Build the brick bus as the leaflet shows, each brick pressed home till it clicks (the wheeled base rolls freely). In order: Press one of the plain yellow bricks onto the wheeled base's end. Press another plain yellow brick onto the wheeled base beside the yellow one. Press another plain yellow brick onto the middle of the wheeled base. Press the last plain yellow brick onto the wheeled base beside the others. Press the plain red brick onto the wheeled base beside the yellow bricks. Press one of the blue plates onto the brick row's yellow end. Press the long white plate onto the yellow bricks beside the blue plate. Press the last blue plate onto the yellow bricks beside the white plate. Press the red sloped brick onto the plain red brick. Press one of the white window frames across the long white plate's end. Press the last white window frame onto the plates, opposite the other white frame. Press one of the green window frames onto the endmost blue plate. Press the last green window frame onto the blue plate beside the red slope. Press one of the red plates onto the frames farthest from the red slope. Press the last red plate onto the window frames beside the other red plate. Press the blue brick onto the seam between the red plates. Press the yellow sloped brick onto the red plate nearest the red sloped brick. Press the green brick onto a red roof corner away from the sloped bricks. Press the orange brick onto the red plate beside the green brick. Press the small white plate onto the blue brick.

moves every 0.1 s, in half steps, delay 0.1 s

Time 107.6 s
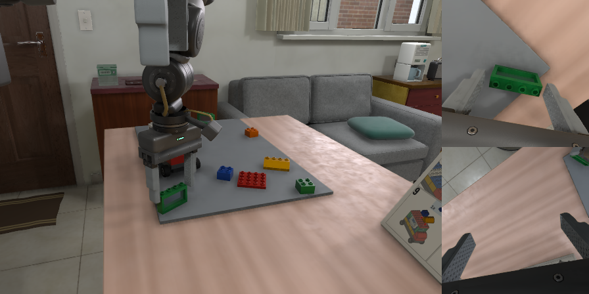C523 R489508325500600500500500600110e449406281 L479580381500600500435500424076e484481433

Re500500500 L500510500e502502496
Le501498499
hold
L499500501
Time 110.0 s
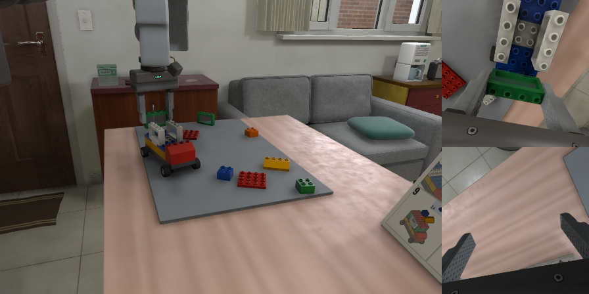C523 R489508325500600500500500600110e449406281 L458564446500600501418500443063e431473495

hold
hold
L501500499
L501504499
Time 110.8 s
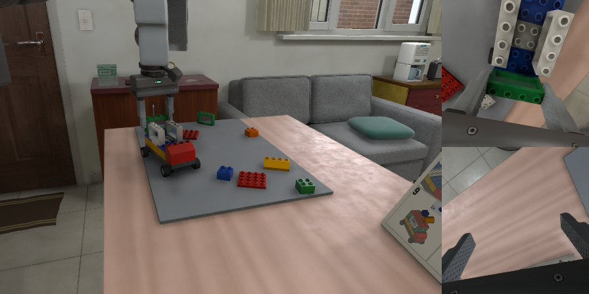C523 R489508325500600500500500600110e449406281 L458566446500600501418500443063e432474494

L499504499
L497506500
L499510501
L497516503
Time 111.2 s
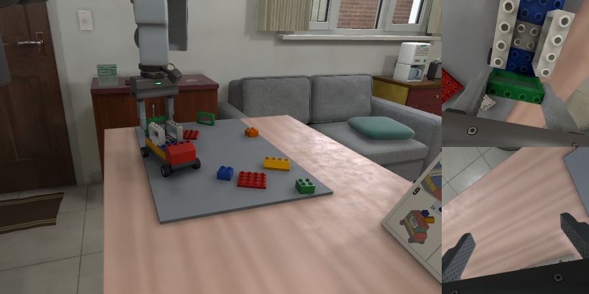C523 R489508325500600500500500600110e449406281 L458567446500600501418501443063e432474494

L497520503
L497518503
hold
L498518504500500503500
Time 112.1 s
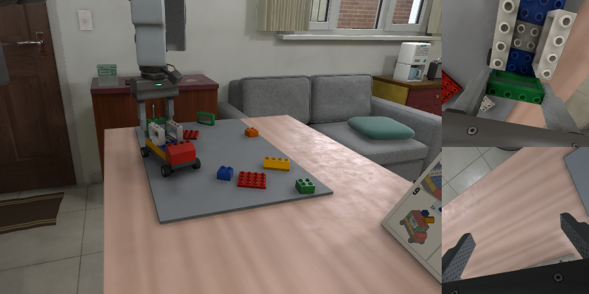C523 R489508324500600500500500600110e449406281 L458567446500600500418500443063e432475494

L499502501500500500513
L499500501
hold
hold
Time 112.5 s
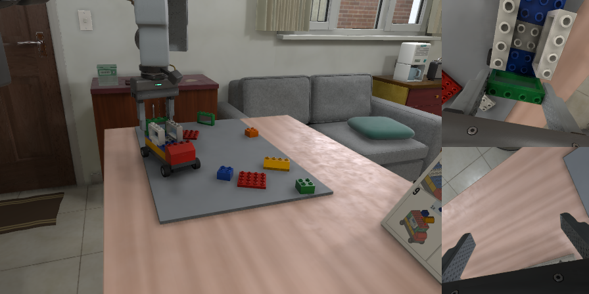C523 R489508325500600500500500600110e449407281 L458567446500600500418500443076e432475494

L500496497
L500486497
L501474501
L504456507500494500500e486476502
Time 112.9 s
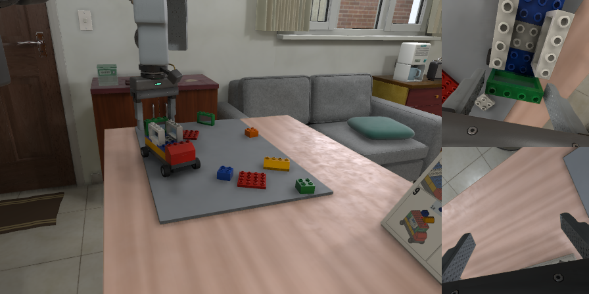C523 R489508325500600500500500600110e449406281 L458565445500600500418500443076e431474495

L505446514500486500500e476472509
L510456529500474500500
L518476546500460500500
L527494562500446500500
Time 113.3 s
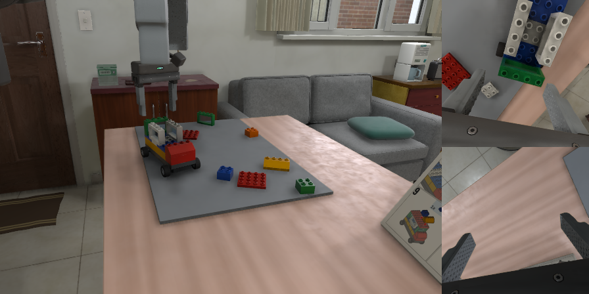C523 R489508325500600500500500600110e449406281 L460556450500600500426500433076e425471497

L534500575500436500500
L535500582501430501500
L535500585501426499500
L537502583501424499500
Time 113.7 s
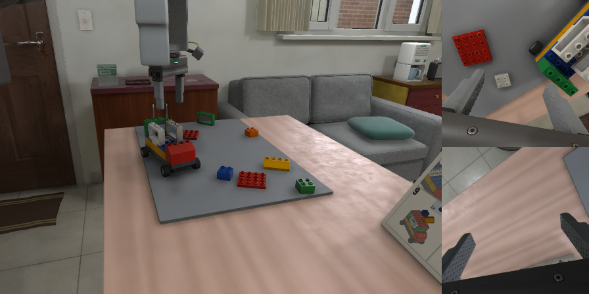C523 R489508325500600500500500600110e449406281 L467556465499600499464499407076e419474499

L537506586501424499500
L538512585501424501500
L538522585501426501500e513498496
L538530585501426499500e519498494
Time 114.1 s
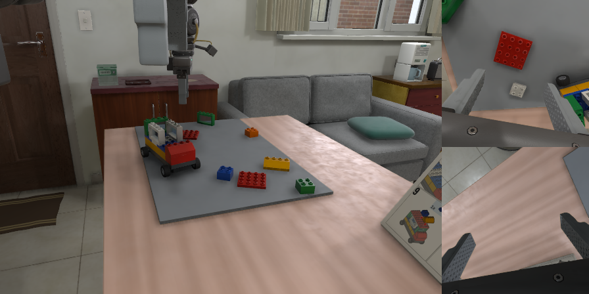C523 R489508325500600500500500600110e449406281 L474558483499600499518499402076e419475499

L539534586503424497500
L537538583503426500500
L535538579503430500500
L531534569501440499500
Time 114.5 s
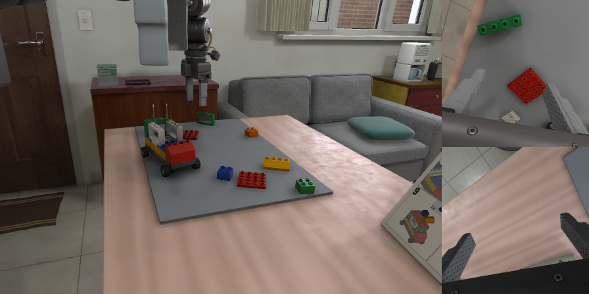C523 R489508325500600500500500600110e449407280 L482566502499600500570500429076e426476497

L526528555501452499500
L517520539501466499500
L510512523501480499500
L504504510501490499500
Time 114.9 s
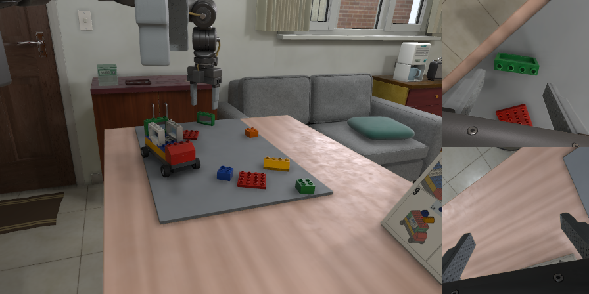C523 R489508325500600500500500600110e449407280 L486570511500600500586500448076e432478495

hold
L500500500
hold
hold
L501524501
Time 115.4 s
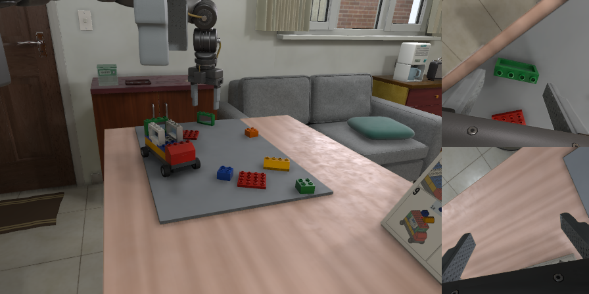C523 R489508325500600500500500600110e449407280 L486570512500600500587500451076e432479495

L503544500
L501546501500498500500
L503532500500498500475
L500516500
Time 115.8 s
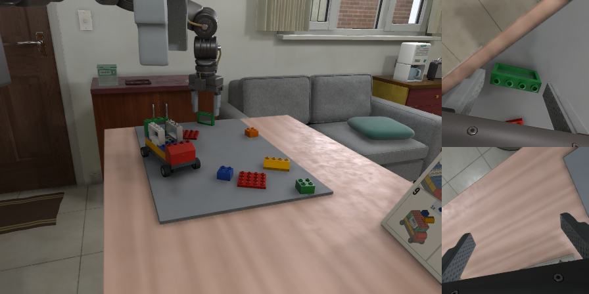C523 R489508325500600500500500600110e449407280 L487578512500600500587500452076e434482494

hold
hold
hold
hold
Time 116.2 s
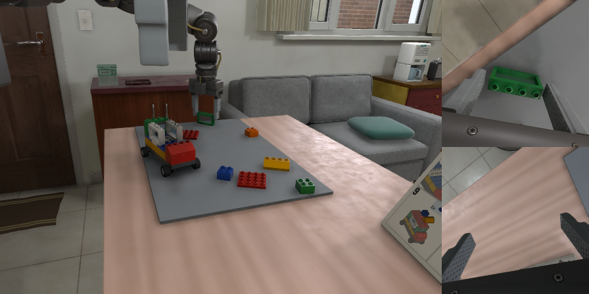C523 R489508325500600500500500600110e449407280 L487579512500600500588500452063e434483494

hold
hold
L501498499
L499488493500498500500
L499472484500496500500
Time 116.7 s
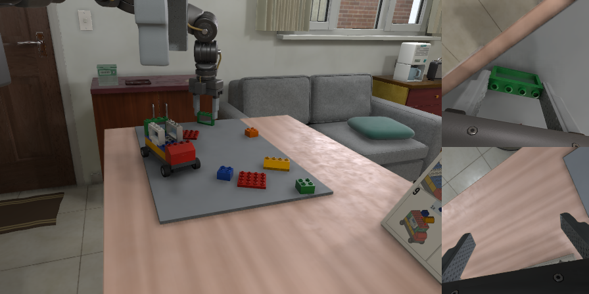C523 R489508325500600500500500600110e449407280 L487579512500600500588500452063e434482494

L494446464500488500500
L489422442499480501500
L485406413499470501500
L484406392499462501500e473468509
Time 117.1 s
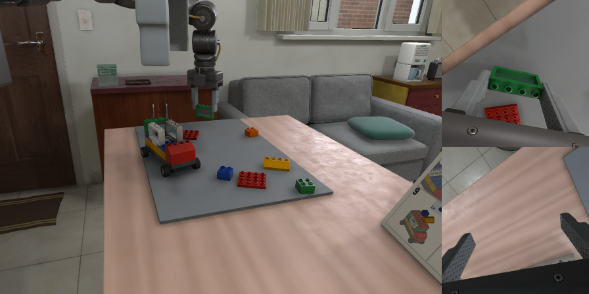C523 R489508325500600500500500600110e449407281 L485564500500600500593500464063e427477497

L483422376500456500500e487460501
L481444368499452501500e509462492
L479470363497452503500e525464485
L478490365497452503500e536468480
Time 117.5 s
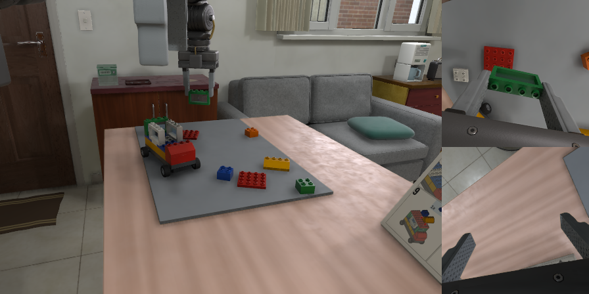C523 R489508325500600500500500600110e449406281 L482552478501600501600499492063e427470496

L478500365499452501500e549474473
L478500365499452501500e562478464
L478500362497452503500
L479502366497452503500
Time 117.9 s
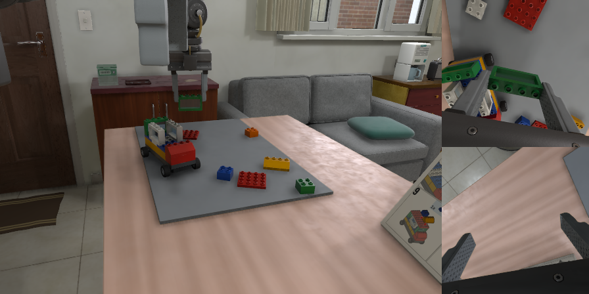C523 R489508325500600500500500600110e449406281 L478551447500600501595499530063e439464489

L482502380497458500500
L482506399499464501500
L486520423499474501500e560496450
L492534447499482501500e547510462
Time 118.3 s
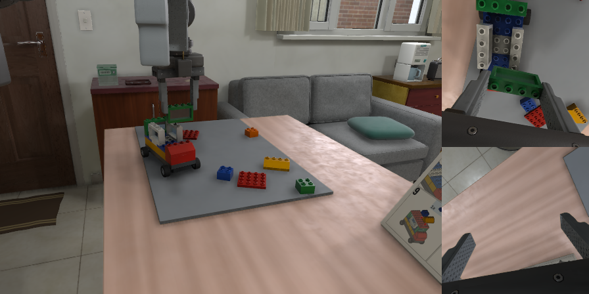C523 R489508325500600500500500600110e449406281 L475553426500600501585499553063e454462478

L497538473e528518480
L499532490499496501500
L499520499
hold
